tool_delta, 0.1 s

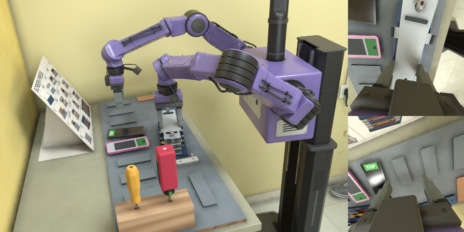R -256 558 1278, 0 100 0, -10 0 99, 76. L -49 565 1075, 0 100 0, 100 0 9, 55. Base. Camera 662, -3 45 89, 100 6 0

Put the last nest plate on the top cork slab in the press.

R500500500 L500500504500500500494 B500500500
